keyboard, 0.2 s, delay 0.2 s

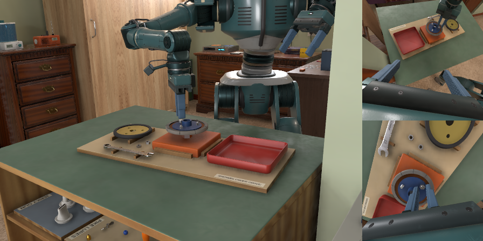R -13 293 1021, 1 100 0, -21 0 98, 18. L 332 126 1067, -56 80 -22, -36 1 93, 110. Base. Camera 396, -1 30 96, 100 4 0

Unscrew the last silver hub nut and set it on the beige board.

R> f11 e12
